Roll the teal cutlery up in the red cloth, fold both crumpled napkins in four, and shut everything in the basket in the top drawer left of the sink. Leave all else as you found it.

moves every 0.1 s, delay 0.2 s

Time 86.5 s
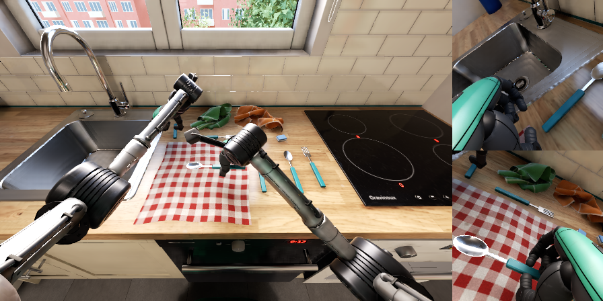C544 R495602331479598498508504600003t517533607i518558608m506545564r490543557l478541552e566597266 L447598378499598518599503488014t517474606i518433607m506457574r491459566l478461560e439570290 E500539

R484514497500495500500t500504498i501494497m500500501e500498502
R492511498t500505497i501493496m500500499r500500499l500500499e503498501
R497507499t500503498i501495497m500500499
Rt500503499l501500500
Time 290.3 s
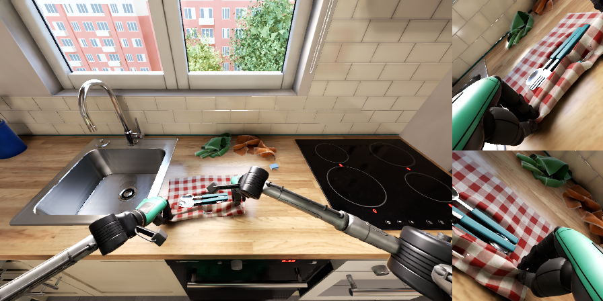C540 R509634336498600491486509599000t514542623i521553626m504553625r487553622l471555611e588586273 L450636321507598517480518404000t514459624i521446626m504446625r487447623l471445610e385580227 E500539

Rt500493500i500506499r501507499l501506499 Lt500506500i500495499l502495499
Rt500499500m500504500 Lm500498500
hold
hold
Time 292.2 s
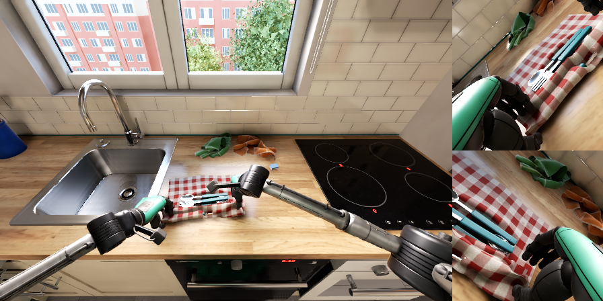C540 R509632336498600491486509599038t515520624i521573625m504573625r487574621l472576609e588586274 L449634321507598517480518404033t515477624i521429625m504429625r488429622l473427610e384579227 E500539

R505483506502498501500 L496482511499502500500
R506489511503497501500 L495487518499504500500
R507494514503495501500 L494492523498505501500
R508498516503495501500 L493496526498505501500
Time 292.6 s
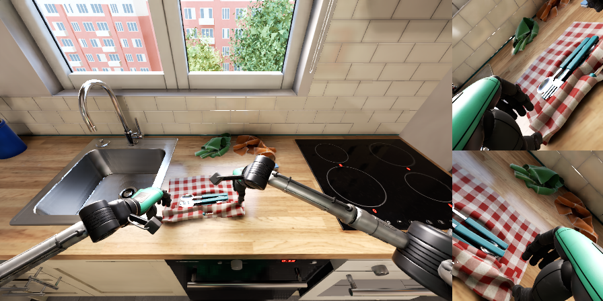C540 R511625338497600493484506598038t515520624i521573625m504573625r487574621l472576609e590584274 L448627324507599516478517404033t515477624i521429625m504429625r488429622l473427610e382575230 E500539

R508499516504495501500 L494497527498505501500
R509499516505495501500 L494497528498506500500
R508499516505494501500 L494496528498506500500
R508499516504494501500 L494496527498506501500
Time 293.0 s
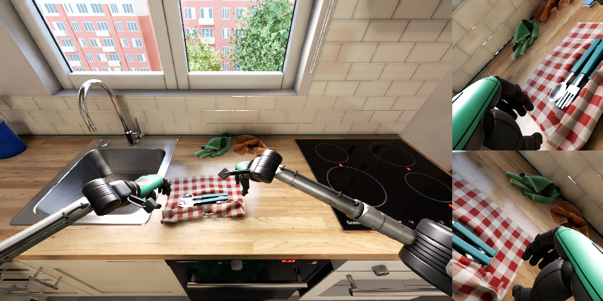C540 R514624344496600498477501597038t515520624i521573625m504573625r487574621l472576609e592582274 L445625334507599512471513405033t515477624i521429625m504429625r488429622l473427610e383575237 E500539

R508499516504495501500 L494497527498505501500
R508499516504496501500 L494497526498505500500
R507499514504496502500 L495497523499505500500
R505499510503496501500 L496497517499504501500
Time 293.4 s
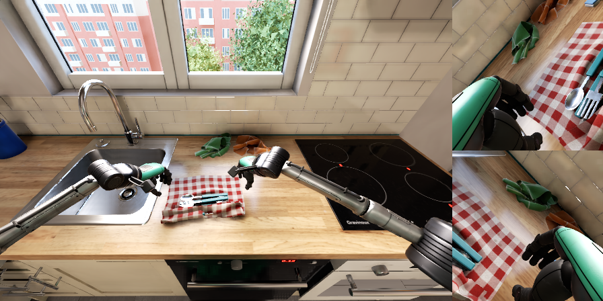C540 R517623351495600503469495595038t515520624i521573625m504573625r487574621l472576609e595580274 L443624346507599508463510408033t515477624i521429625m504429625r488429622l473427610e386577246 E500539

R503499506 L498498511
R501499503501499500500 L499499505500501500500
hold
hold
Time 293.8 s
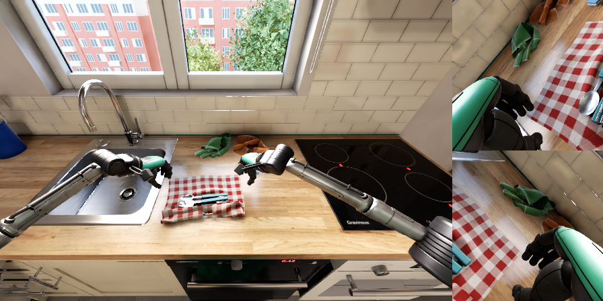C540 R519623355494600506465492593038t515520624i521573625m504573625r487574621l472576609e595579274 L441623352506600506459508409033t515477624i521429625m504429625r488429622l473427610e388578252 E500539

hold
R499500497500501500500 L501500496500498500500t500502500i500498500m500498500r500498500l500497500
R497499493499503500500 L502499492499495500500
R493498488498506500500 L505499486498492501500
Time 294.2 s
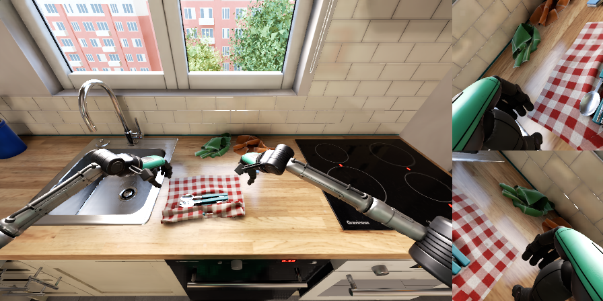C540 R519623355494600507465491593038t515520624i521573625m504573625r487574621l472576609e596579274 L441623352507600506459509409033t515477624i521429625m504429625r488429622l473427610e389578252 E500539

R490497484497508499500e495502502 L507498481497489502500
R488498481496509499500 L508498477496487501500
R487498479496510499500 L508497476496486501500
R488500478496509499500 L509499475497488501500e497500492
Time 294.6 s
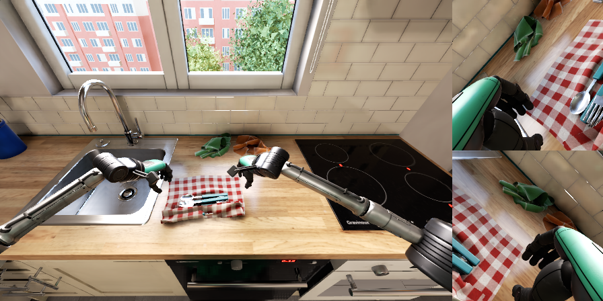C540 R516623350495600504474495596038t515520624i521573625m504573625r487574621l472576609e594580274 L444623346505600504470505405037t515479624i521427625m504427625r488427622l473424610e388578250 E500539

R488501478497507499500 L509501474497490501500
R490504479 L509503474498494501500
R491505480499502500500 L509505476
R493505484 L507504481
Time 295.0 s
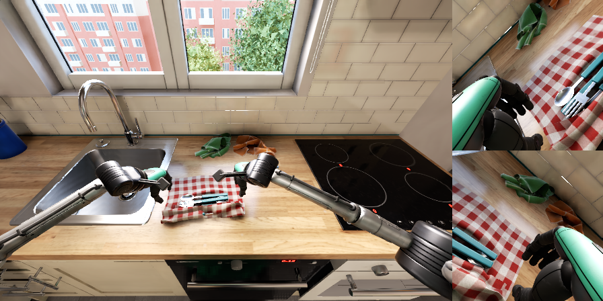C540 R511623341496600500485499599038t515520624i521573625m504573625r487574621l472576609e591583274 L447623335504600500486501401037t515479624i521427625m504427625r488427622l473424610e386578246 E500539

R495503489 L504503488499500500500
L502501495
L501501498
R500500500
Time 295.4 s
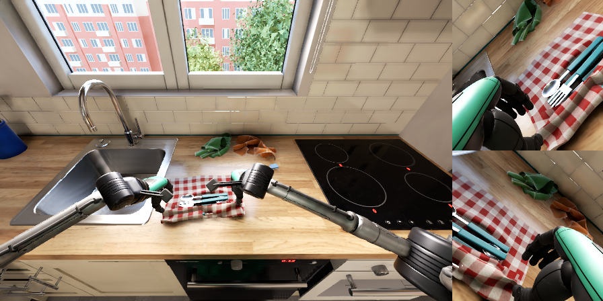C540 R509624335496600500486500599038t515520624i521573625m504573625r487574621l472576609e590585272 L449624329503600500487500401037t515479624i521427625m504427625r488427622l473424610e385578243 E500539

hold
R500500499
R500501500 L500501500
R500503500 L500503501
R500505501 L500504501
R500506501 L500505500
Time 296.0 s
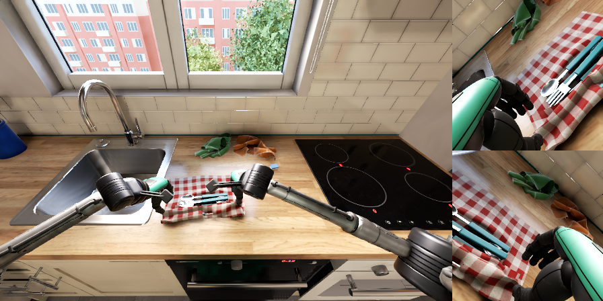C540 R509625335496600500486500599038t515520624i521573625m504573625r487574621l472576609e590585272 L449625328503600500487500401037t515479624i521427625m504427625r488427622l473424610e385578242 E500539

R500506501 L500505500
R500506500 L500505500
R500506500 L500505500
R500506500 L500506500
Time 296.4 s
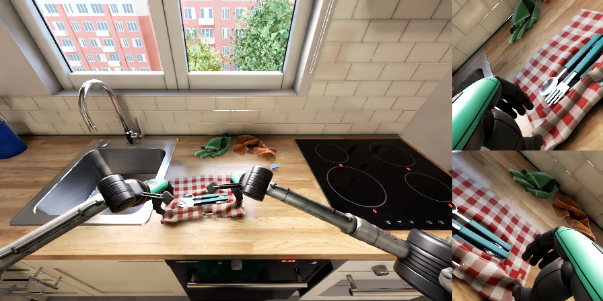C540 R509627335496600500486500599038t515520624i521573625m504573625r487574621l472576609e590586272 L449627329503600499487500401037t515479624i521427625m504427625r488427622l473424610e386579242 E500539

R500505501 L500506500
R500505501500499500500 L500505500
R500505501 L500505500
R501506501 L500505501
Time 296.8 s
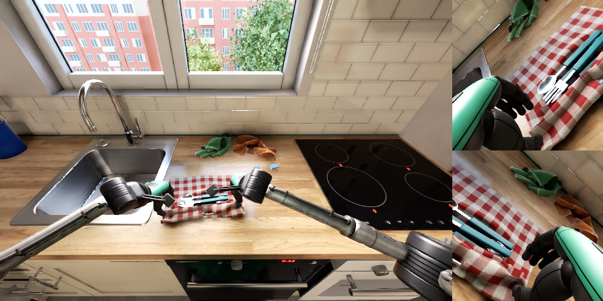C540 R509630336496600500486500599038t515520624i521573625m504573625r487574621l472576609e590587271 L449629329503600499487500401037t515479624i521427625m504427625r488427622l473424610e386579242 E500539

R500506501 L500505501
R500506501 L500505500
R500506500 L500505500
R500506500 L500505500
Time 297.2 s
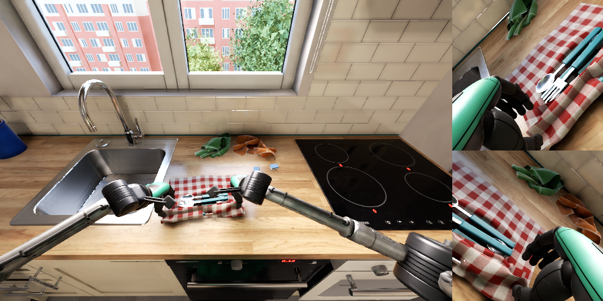C540 R509632336496600499485500599038t515520624i521573625m504573625r487574621l472576609e590587271 L449631329503600499487500401037t515479624i521427625m504427625r488427622l473424610e387580242 E500539

R500506501 L500505500
R500505501 L500506500
R500505501 L500506500
R500506501 L500506500
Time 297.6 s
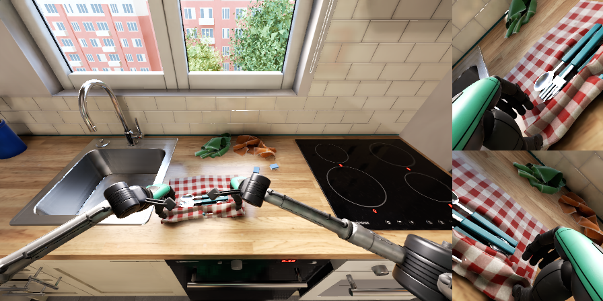C540 R509635336496600499485500599038t515520624i521573625m504573625r487574621l472576609e589588270 L449633329503600500487500401037t515479624i521427625m504427625r488427622l473424610e387581241 E500539

R500506501e500499502 L500505500
R500505500 L500504500
R500504500 L500503500
L500502501
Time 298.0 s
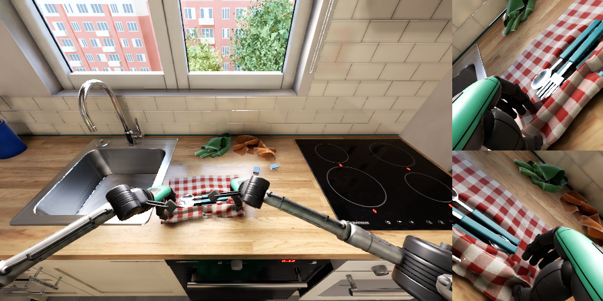C540 R509637337496600499485500599038t515520624i521573625m504573625r487574621l472576609e589588270 L449636329503600499487500401037t515479624i521427625m504427625r488427622l473424610e388582241 E500539

hold
hold
hold
hold
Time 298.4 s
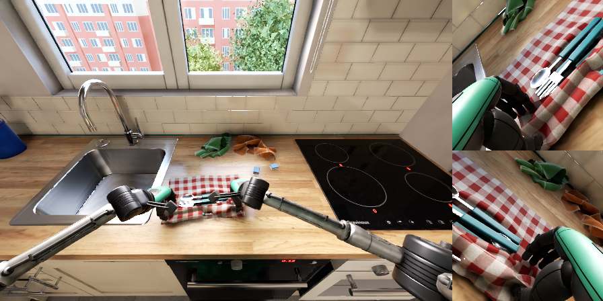C540 R509638337496600500485500599038t515520624i521573625m504573625r487574621l472576609e589588270 L449637329503600499487500401037t515479624i521427625m504427625r488427622l473424610e388582241 E500539

Rt500505500i500497500m500495500r500496500l500496500 Lt500495500i500504500m500505500r500505500l500502500
Rt500506500i500496500l500495500 Ll500503500
Rm500495500r500495500l500495500 Lt500495500i500505500m500505500r500505500
Rt500504500i500496500m500495500r500496500l500495500 Lt500496500i500505500m500505500r500505500l500503500
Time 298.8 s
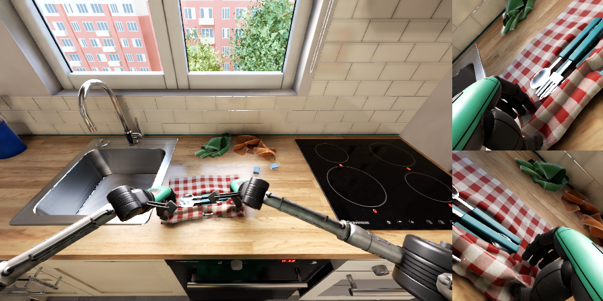C540 R509638337496600500485500599036t515521624i521573625m504572625r487573621l472575609e589588270 L449637329503600500487500401035t515478624i521428625m504428625r488428622l473424610e388582241 E500539

Rt500504500i500496500m500495500r500496500l500495500 Lt500496500i500505500m500505500r500505500l500504500
Rt500504500i500496500m500495500r500496500l500495500 Lt500496500i500505500m500505500r500505500
Rt500504500i500496500m500495500r500496500l500495500 Lt500496500i500505500m500505500r500505500l500505500
Rt500504500i500496500m500495500r500496500l501494500 Lt500496500i500505500m500505500r500505500l500505500
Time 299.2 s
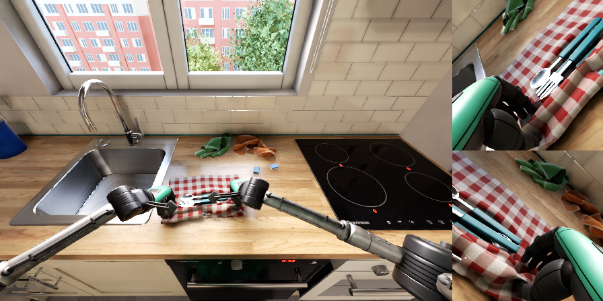C540 R508638337496600500485500599023t515527624i521567625m504565625r487567621l472568609e589588270 L449637329503600500487500401022t515472624i521434625m504435625r488435622l473429610e388582241 E500539

Rt500504500i500496500m500495500r500496500l501494500 Lt500496500i500505500m500505500r500505500l500506500
Rt500504500i500496500m500495500r500496500l500494500 Lt500496500i500505500m500506500r500505500l500506499
Rt500504500i500496500m500495500r500496500l500495500 Lt500496500i500505500m500506500r500505500l500506499
Rt500504500i500496500m500495500r500496500l500495500 Lt499496500i500505500m500506500r500505500l500506500
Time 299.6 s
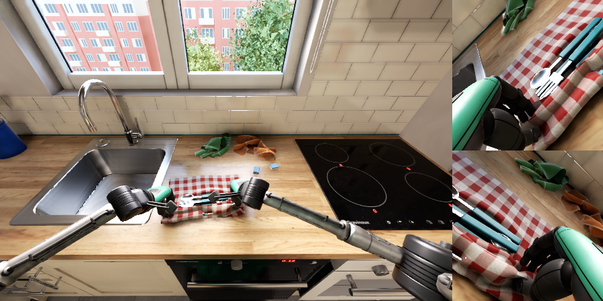C540 R509638337496600500485500599013t515532624i521562625m504559625r487562621l473561609e589588270 L449637329503600500487500401011t515467624i521441625m504441626r488441622l472435610e388582241 E500539

Rt500504500i500496500m500494500r500495500l500494500 Lt499496500i500506500m500506500r500505500
Rt500505500i500496500m500494500r500495500l500494500 Lt500495500i500506500m500506500r500505500l500505500
Rt500505500i500495500m500494500r500495500l500495500 Lt500495500i500506499m500505499r500505500l500506500
Rt500505500i500495500r500495500 Lt500494500i500506498r500504500l500506500
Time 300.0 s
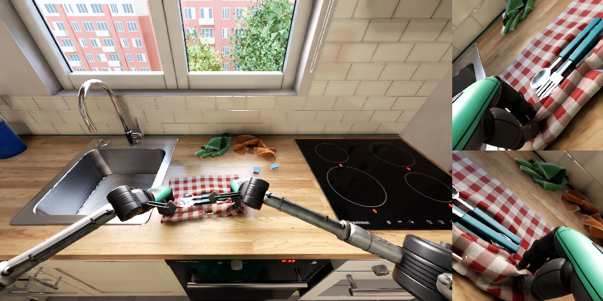C540 R509638337496600500485500599003t515537624i521557625m504552626r487557621l472554609e589588270 L449637329503600500487500401000t515463624i521447626m504449626r488447622l472442609e388582241 E500539

Rt499506500i500495500m500497499r500495500 Lt500493499l500506500
Rt499507499i500494499r500495500 Lt501485495i499509497m500505498
Rt499503498i500493498 Lt502477490i498513494m501508496
Rt500511496m500495497 Lt503473488i497516493m501509495
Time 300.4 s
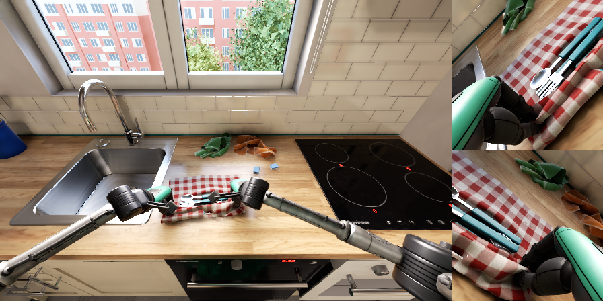C540 R509638337496600500485500599000t516539626i521553626m504549627r487551622l472549609e589588270 L449637329503600500487500401000t515463626i522449626m504451626r488452622l472449609e388582241 E500539

Rt501520492i499490496m501493496
Rt503528488i498487494m501491495 Li496514494
hold
Li493511495
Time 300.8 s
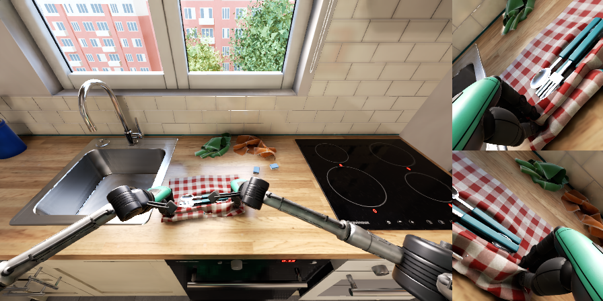C540 R509638337496600500485500599000t515539625i522551626m504549626r487547622l472549609e589588270 L449637329503600500487500401000t515461625i525451625m504451626r488453622l472451609e388582241 E500539

hold
hold
Rm501492496 Li497514494
hold
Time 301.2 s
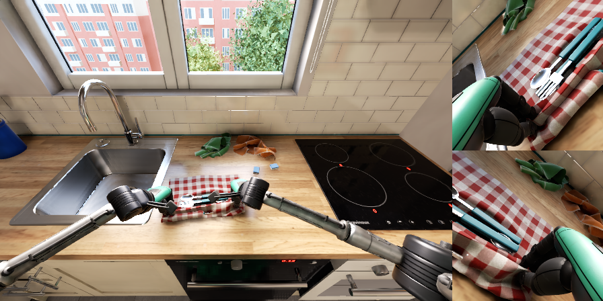C540 R509638337496600500485500599000t515540625i521552626m504548626r487547622l472549609e589588270 L449637329503600499487500401000t513459624i523451625m503451626r488453622l472451609e388582241 E500539

hold
hold
hold
hold
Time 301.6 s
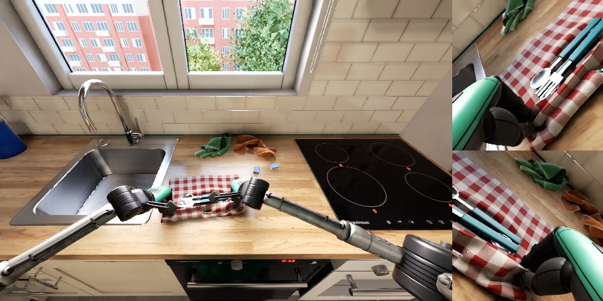C540 R508638337496600500485500599000t515540625i521552626m503548626r487547622l472549609e589588270 L449637329503600500487500401000t510459624i519450625m502449627r488453622l472451609e388582241 E500539

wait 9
R500498500 L500498500
R500497500 L500496500
R500494500 L500494500
R500491500 L500491501
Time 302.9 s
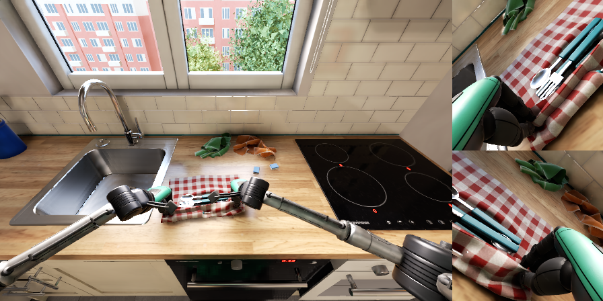C540 R508637337496600500485500599000t515540625i521552626m503548626r487547622l472549609e589588270 L449636329503600499487500401000t510459624i518450625m502449628r488453622l472451609e388582241 E500539

R500489500 L500489502
R501488500501500499500 L499488502501500500500
R500487500503500500500 L499488502503500499500
R500487500504500500500 L499488503505500499500
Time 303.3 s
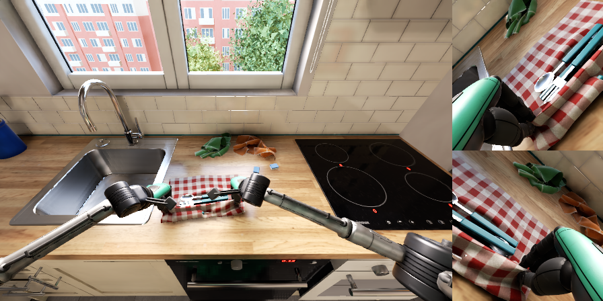C540 R508634337496600500485500599000t515540625i521552626m503548626r487547622l472549609e589587271 L449633330503600500487500401000t510459624i518450625m502449628r488453622l472451609e388581242 E500539

R500489500506500501500 L500488503506500499500
R501489500507500501500 L499489504507500499500
R501490500508500501500 L499490504508500498500
R500491500507500501500 L499491504507500499500
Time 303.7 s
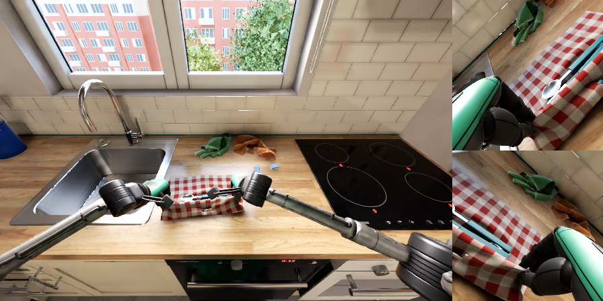C540 R509629337496600507485493599000t515540625i521552626m503548626r487547622l472549609e591587271 L449628331504600507487507401000t510459624i518450625m502449628r488453622l472451609e386580241 E500539

R500494500505501501500 L500493502505500499500
R500496501504501500500 L500495502504501499500
R500498500502500500500
L499499501501500500500
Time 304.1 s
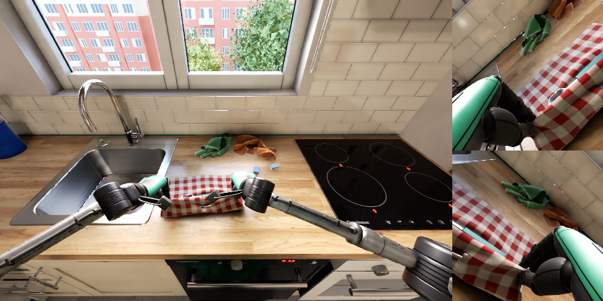C540 R509626338495599515486484598000t515540625i521552626m503548626r487547622l472549609e592587269 L449625333506599515487516402000t509459624i518450625m502449628r488453622l472451609e385578239 E500539

R500500500
hold
hold
hold
